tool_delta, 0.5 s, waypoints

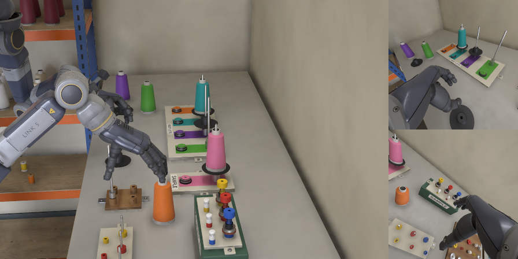R -138 607 1102, 0 100 0, 100 0 7, 96, tips 15 -12 123, 21 106 124, 4 106 125, -13 107 122, -28 104 102. L -235 738 1684, 46 87 -18, -36 0 -93, 41, tips 15 -19 124, 24 -75 125, 6 -75 125, -10 -40 66, -22 -39 60. Base. Camera 1693, -1 41 91, 100 1 0

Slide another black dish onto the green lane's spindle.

R500500500t500500500 L479556529506501491499t500500500i500501500m500500500r500500500l500500500 B500500500
